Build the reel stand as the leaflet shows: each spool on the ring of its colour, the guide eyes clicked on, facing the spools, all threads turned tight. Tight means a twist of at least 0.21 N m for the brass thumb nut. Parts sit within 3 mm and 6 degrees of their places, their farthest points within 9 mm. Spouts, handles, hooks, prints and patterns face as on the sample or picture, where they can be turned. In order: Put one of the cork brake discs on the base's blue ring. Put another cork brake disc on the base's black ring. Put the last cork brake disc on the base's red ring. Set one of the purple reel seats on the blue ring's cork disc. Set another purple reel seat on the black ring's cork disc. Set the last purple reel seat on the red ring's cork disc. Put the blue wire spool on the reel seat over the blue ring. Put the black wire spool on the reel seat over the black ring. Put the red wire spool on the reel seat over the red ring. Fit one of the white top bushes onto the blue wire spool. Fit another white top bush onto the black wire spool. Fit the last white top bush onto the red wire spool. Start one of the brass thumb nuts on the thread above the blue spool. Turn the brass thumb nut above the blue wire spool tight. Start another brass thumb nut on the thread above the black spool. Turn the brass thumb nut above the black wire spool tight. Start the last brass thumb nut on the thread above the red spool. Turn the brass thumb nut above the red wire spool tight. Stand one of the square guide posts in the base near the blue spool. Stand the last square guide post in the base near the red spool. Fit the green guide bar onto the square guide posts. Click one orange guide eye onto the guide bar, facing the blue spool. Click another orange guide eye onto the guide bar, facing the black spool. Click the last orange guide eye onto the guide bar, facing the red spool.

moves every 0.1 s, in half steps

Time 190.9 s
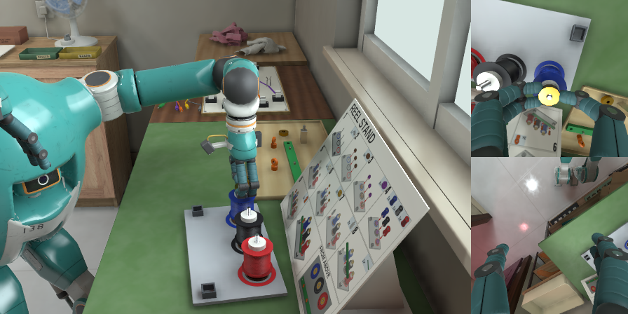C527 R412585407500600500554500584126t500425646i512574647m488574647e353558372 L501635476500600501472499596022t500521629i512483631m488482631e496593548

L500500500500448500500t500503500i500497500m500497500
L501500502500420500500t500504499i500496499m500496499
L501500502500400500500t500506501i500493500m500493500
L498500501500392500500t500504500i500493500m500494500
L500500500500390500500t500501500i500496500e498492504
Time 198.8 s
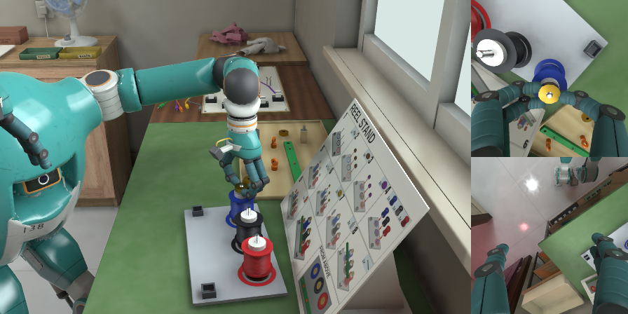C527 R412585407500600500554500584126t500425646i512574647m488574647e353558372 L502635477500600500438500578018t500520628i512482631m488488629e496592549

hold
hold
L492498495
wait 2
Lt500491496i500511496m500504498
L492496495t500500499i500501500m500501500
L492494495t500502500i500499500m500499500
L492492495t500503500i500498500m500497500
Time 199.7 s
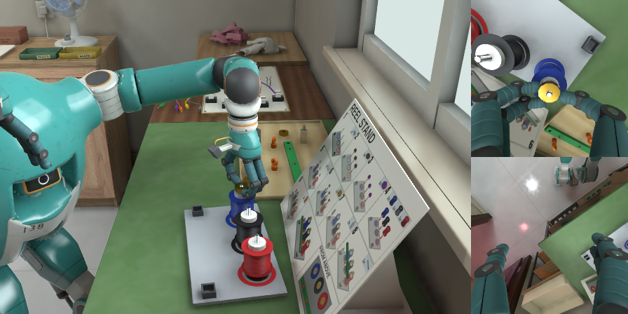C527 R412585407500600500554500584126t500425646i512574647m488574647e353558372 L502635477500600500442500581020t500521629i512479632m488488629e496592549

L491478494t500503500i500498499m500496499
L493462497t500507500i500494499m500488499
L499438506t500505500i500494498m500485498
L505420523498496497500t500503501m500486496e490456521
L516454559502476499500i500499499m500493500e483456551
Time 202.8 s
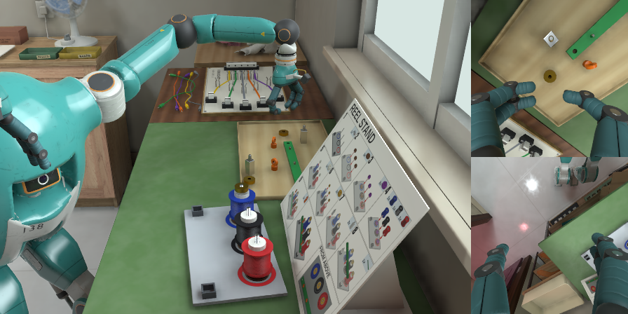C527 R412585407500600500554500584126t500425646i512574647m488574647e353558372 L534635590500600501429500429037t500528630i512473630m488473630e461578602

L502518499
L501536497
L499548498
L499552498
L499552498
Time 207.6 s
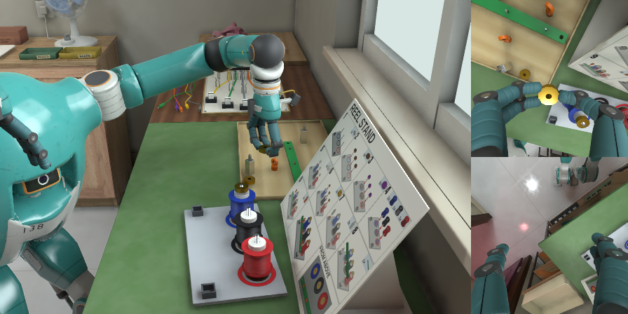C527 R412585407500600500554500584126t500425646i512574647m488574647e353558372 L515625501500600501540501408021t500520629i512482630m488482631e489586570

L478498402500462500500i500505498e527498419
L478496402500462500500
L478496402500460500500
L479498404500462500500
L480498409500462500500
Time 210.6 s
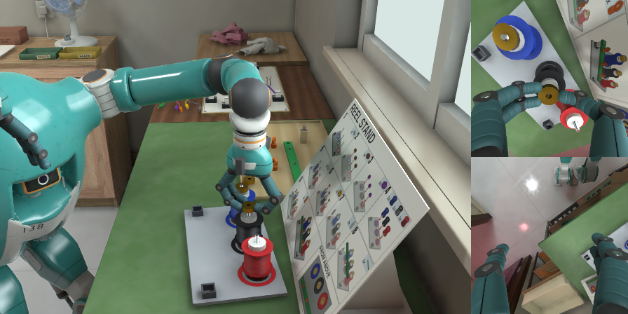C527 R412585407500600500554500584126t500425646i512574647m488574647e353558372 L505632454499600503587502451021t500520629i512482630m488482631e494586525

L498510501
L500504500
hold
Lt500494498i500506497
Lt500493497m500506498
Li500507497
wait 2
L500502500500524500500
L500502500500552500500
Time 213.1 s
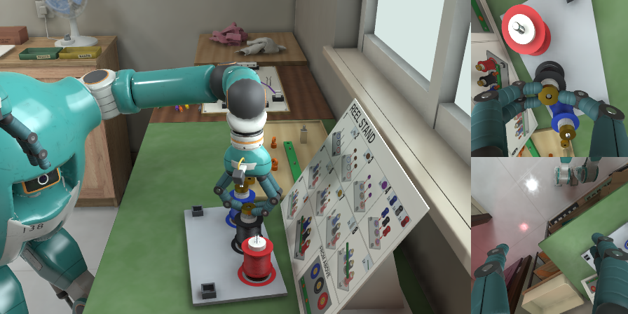C527 R412585407500600500554500584126t500425646i512574647m488574647e353558372 L505634454501600499408501538020t500520629i512483630m488482630e495591527

L501502502500610500500
L501502502500610500500
L501502502500602500500
L501502502500562500500
L500502500500522500500
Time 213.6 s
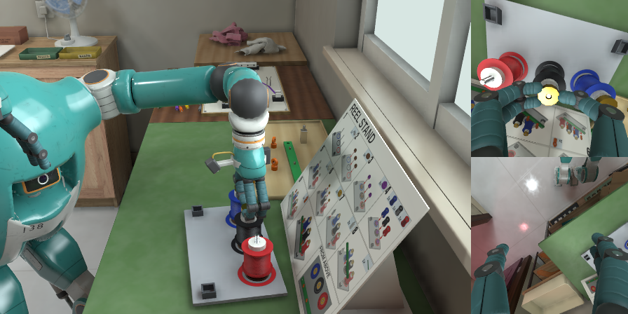C527 R412585407500600500554500584126t500425646i512574647m488574647e353558372 L505634454499600498469501595020t500520629i512483630m488482630e495591527

hold
hold
hold
L502502499503496501500t500496499i500503499m500503499
L502502499504492500500t500499500i500501500m500501500
L502502499503472498500t500502500i500499500m500499500
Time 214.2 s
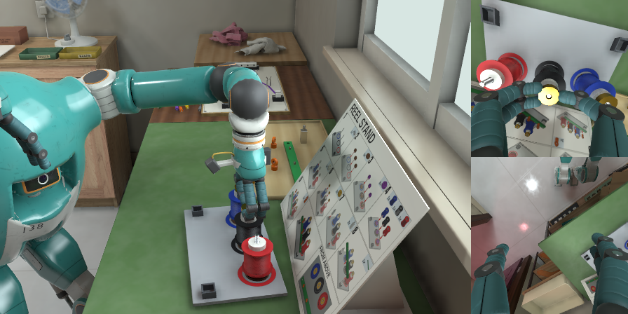C527 R412585407500600500554500584126t500425646i512574647m488574647e353558372 L505634454499600500471500596021t500520629i512482630m488482631e495591526

L502502499502448499500t500503500i500497500m500497500
L502502499500420500500t500504500i500496500m500496500
L502502499500402500500t500505500i500493500m500493500
L500500500500396500500t500505500m500495500
L500498500500396500500t500502500
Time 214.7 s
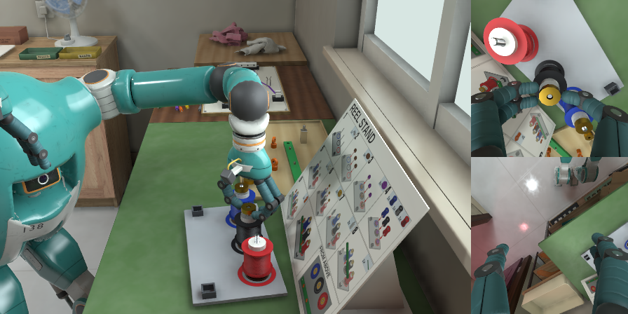C527 R412585407500600500554500584126t500425646i512574647m488574647e353558372 L505634454500600501414499550033t500526629i512476630m488476631e495591525

L500498500500394500500e499490503
L500498500500394500500
L500500500500396500500
L500500500500396500500
L500500500500394500500
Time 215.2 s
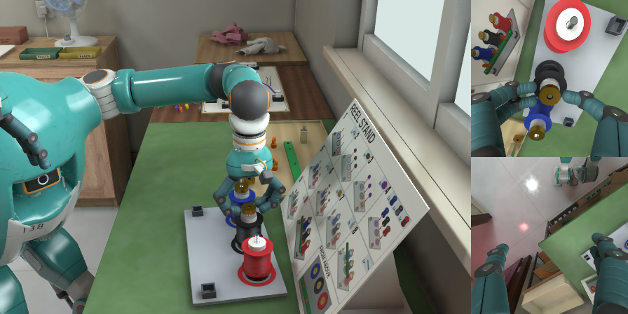C527 R412585407500600500554500584126t500425646i512574647m488574647e353558372 L505634454499600501407500464035t500527629i512475630m488475631e495590526

L500500500500394500500
L500500500500394500500
L500500500500394500500
L500500500500394500500e498490504
L500500500500394500500
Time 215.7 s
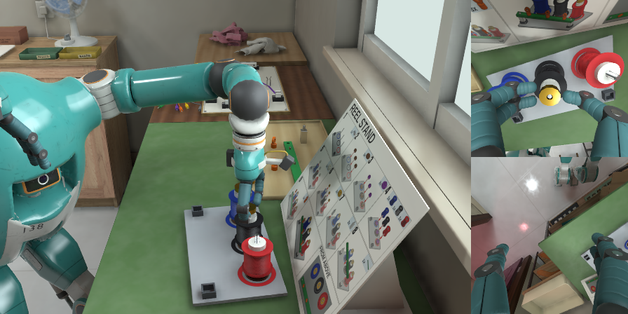C527 R412585407500600500554500584126t500425646i512574647m488574647e353558372 L505634454500600500489500401035t500527629i512475630m488475631e495588526

L500500500500396500500
L500502500500396500500
L500500500500396500500
L500500500500394500500
L500500500500394500500
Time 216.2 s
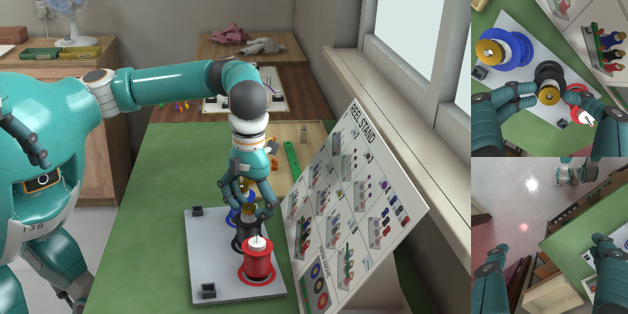C527 R412585407500600500554500584126t500425646i512574647m488574647e353558372 L505634454500600500577500436035t500527629i512475630m488475631e494587527

L500500500500394500500e497486499
L500500500500394500500
L500498500500394500500
L500498500500396500500
L500500500500394500500
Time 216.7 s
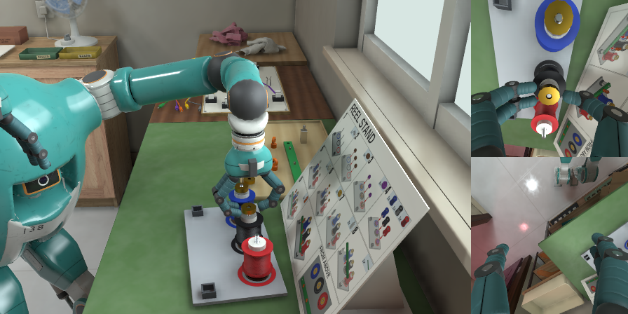C527 R412585407500600500554500584126t500425646i512574647m488574647e353559372 L505634454500600501595499530035t500527629i512475630m488475631e494585527

L500500500500396500500
L500500500498396501500
L500500500498396501500
L500500500500402500500
L500500500500438500500
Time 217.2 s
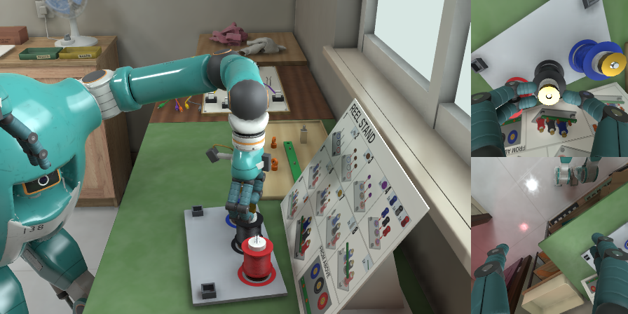C527 R412585407500600500554500584126t500425646i512574647m488574647e353559372 L505634454500600500538500593035t500527629i512475630m488475631e494583527

L499500498500478500500
L500500500500496500500
hold
Lt500494500i500504500m500504500
L500500500500504500500t500493500m500505500
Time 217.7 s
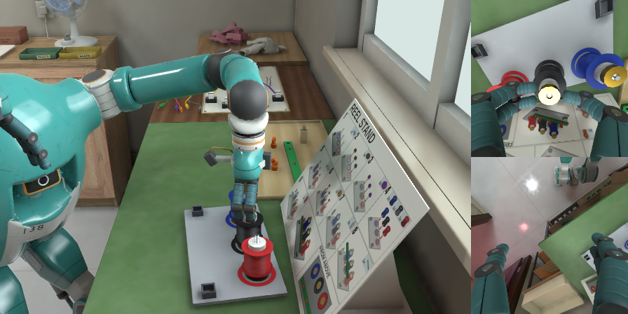C527 R412585407500600500554500584126t500425646i512574647m488574647e353559372 L505634454500600501519499598034t500526629i512475630m488475631e494583527

L500500500500506500500i500504500m500505500
L500500500500506500500t500502500i500504500m500505500
L500500500500506500500i500504501m500505500
Li500504501m500505500
L500502500500506500500i500505500m500502500
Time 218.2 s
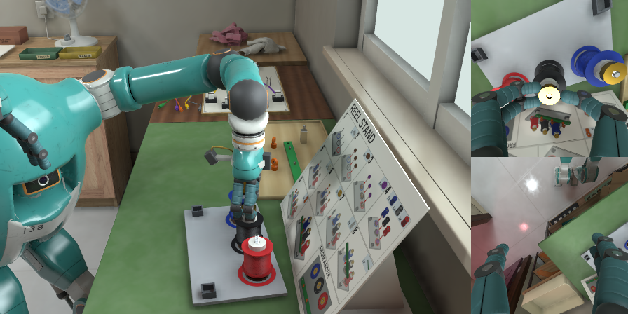C527 R412585407500600500554500584126t500425646i512574647m488574647e353559372 L505634454500600500524500597026t500524629i512481631m488482631e494583527

L500502500500520500500t500499500i500501500
L500500500500536500500t500494498i500503498m500503498e500498500
L501500502500564500500t500490497i500506497m500507497
L499500503500592500500t500488495i500509496m500509496
L498500501502604499500i500509496
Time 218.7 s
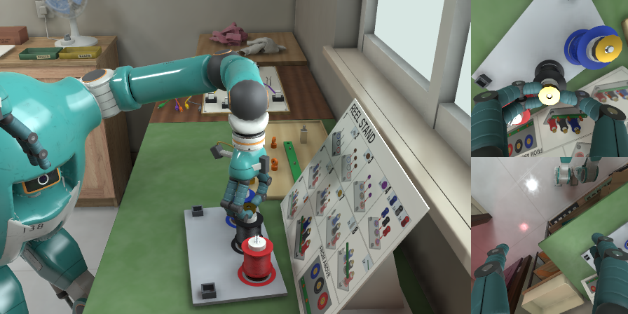C527 R412585407500600500554500584126t500425646i512574647m488574647e353558372 L505634454500600500566500575021t500521629i512482630m488484630e494584527

L500500500502606499500t500490495i500510495m500510495
L500500500500606500500i500510496m500510496
L500500500500606500500e500500500
L500500500500606500500
L501500502500606500500
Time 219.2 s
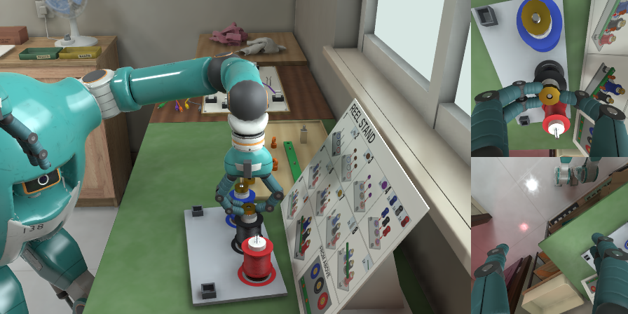C527 R412585407500600500554500584126t500425646i512574647m488574647e353558372 L505634454500600501599500484020t500521629i512483630m488484630e494585526

L501500502500606500500
L501500502500608500500
L500500500500606500500
L500500500500606500500
L501500502500606500500
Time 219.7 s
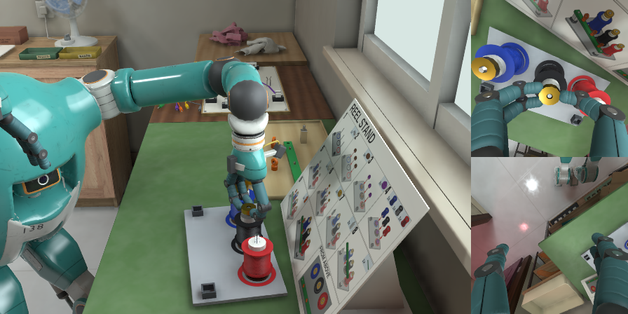C527 R412585407500600500554500584126t500425646i512574647m488574647e353558372 L505634454500600501540501408020t500521629i512483630m488484630e495588526

L502500499500606500500e499502503
L502500499500606500500
L502500499500606500500
L502502499500606500500
L500500500498606501500
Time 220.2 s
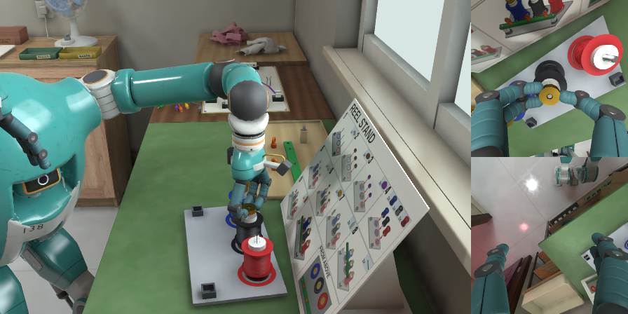C527 R412585407500600500554500584126t500425646i512574647m488574647e353558372 L505634454500600501445501417020t500521629i512483630m488484630e495589526

L500500500498606501500
L502502499500606500500
L500500500500608500500e500496500
L500500500500606500500
L500500500500606500500
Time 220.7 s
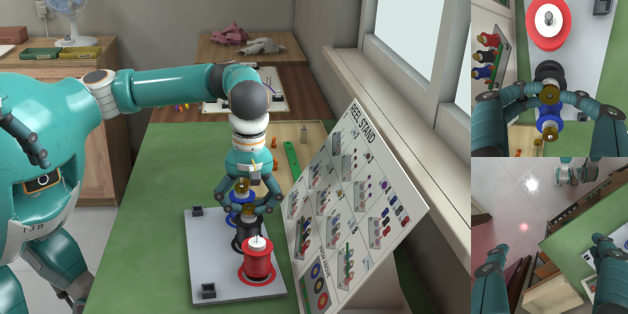C527 R412585407500600500554500584126t500425646i512574647m488574647e353558372 L505634454500600501400500501020t500521629i512483631m488485630e495590526

L500500500500606500500
L499502498500608500500
L499502498500608500500
L500500500500606500500
L500500500500598500500
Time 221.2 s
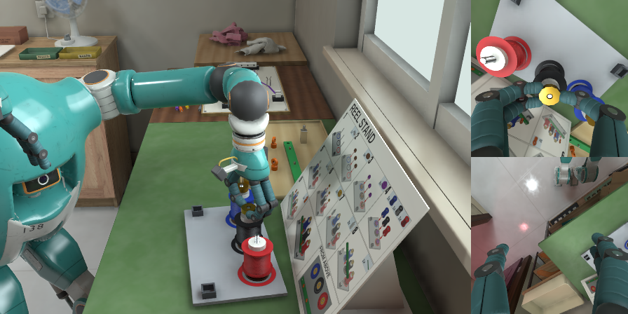C527 R412585407500600500554500584126t500425646i512574647m488574647e353558372 L505634454500600501447499585020t500521629i512483631m488484630e495591526

L500500500500562500500
L500500500500522500500
L500500500500504500500
hold
hold
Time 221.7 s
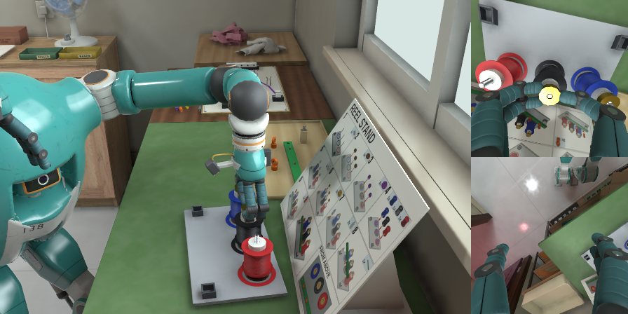C527 R412585407500600500554500584126t500425646i512574647m488574647e353558372 L505634454500600500473500596020t500521629i512483631m488484630e495592525

L500500500500496500500t500494497i500505498m500505498
L500500500500490500500t500501500i500501500m500501500
L500500500500472500500t500502500i500499500m500499500
L498500501500448500500t500502500i500497500m500497500
L498502501500422500500t500503500i500496500m500496500
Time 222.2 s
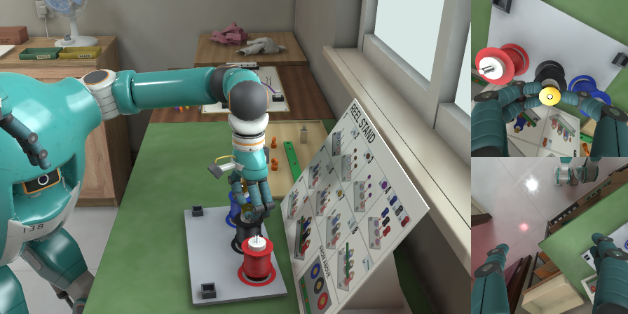C527 R412585407500600500554500584126t500425646i512574647m488574647e353558372 L505634454500600500446500584025t500524629i512482631m488482631e495592525

L501502502500404500500t500506500i500492500m500491500e500492500
L501500502500396500500t500504500m500491499
L500498500500394500500t500501500m500494499
L499500498500396500500m500498500
L499500498500396500500m500501500
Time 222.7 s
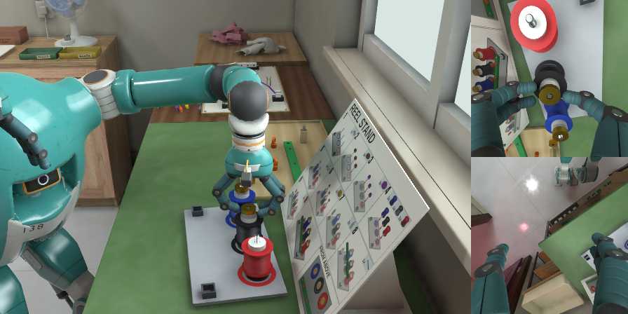C527 R412585407500600500554500584126t500425646i512574647m488574647e353558372 L505634454500600501400500503036t500527629i512474631m488474630e495591526

L500500500500394500500
L500500500500394500500e499490503
L500500500500394500500
L500500500500396500500
L500500500500394500500
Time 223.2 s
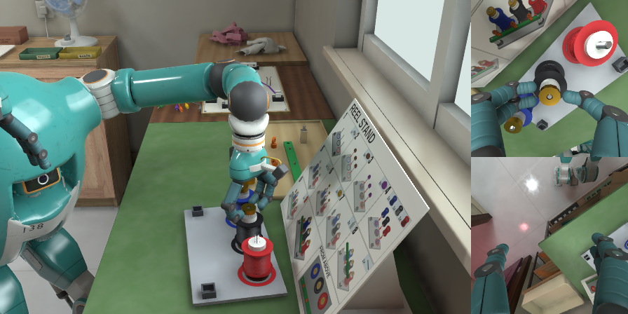C527 R412585407500600500554500584126t500425646i512574647m488574647e353558372 L505634454500600501435500424035t500527629i512474631m488475630e495589526

L500498500500394500500
L500500500500394500500
L500500500500396500500
L500500500499394498500
L500500500499394498500e498488501
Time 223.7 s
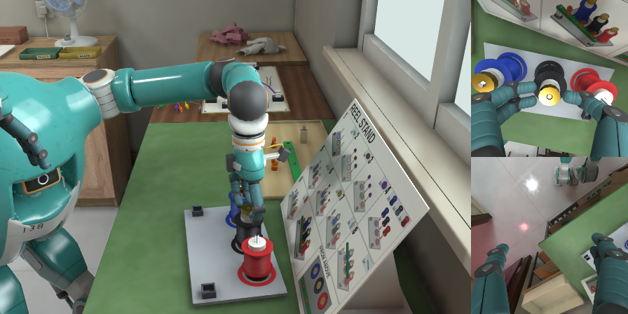C527 R412585407500600500554500584126t500425646i512574647m488574647e353558372 L505634454500600500538500408035t500527629i512474631m488475630e495588526

L500500500500394500500
L500500500500396500500
L500500500500396500500
L500500500498396501500
L500500500498394501500
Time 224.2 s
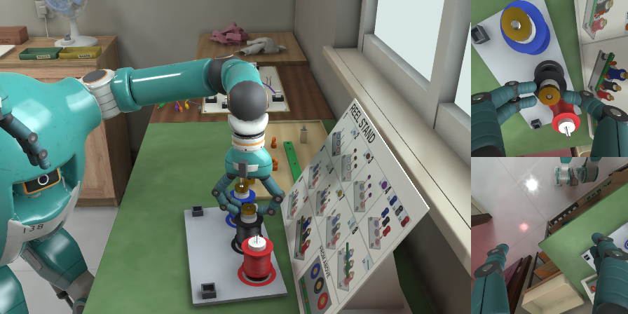C527 R412585407500600500554500584126t500425646i512574647m488574647e353558372 L505634454500600500596500471035t500527629i512474631m488475630e494586527

L500500500500394500500
L500500500501394502500e497488499
L500500500501394502500
L500498500500396500500
L500500500500396500500
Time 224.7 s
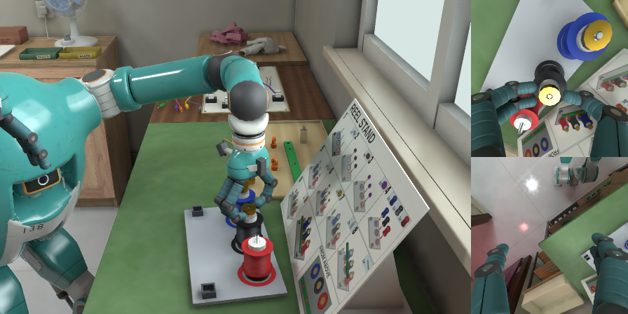C527 R412585407500600500554500584126t500425646i512574647m488574647e353558372 L505634454500600501569500572035t500527629i512474631m488475630e494584527

L500500500500394500500
L500500500500402500500
L500500500500440500500
L500500500500478500500
hold
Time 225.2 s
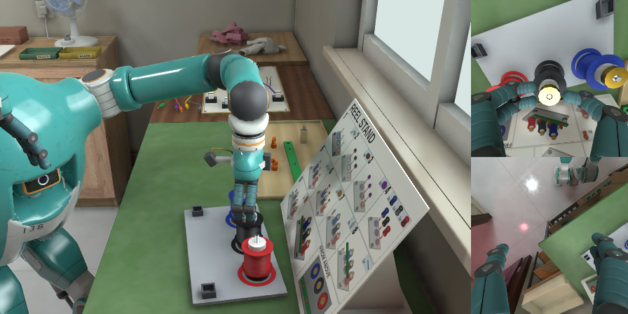C527 R412585407500600500554500584126t500425646i512574647m488574647e353558372 L505634454500600501518499598035t500527629i512474631m488475630e494583527

hold
L500500500500504500500t500496500i500505500m500504500
L500500500500506500500t500495500m500505500
L500500500500506500500i500505500m500505500
L500500500500506500500t500497500i500505500m500505500
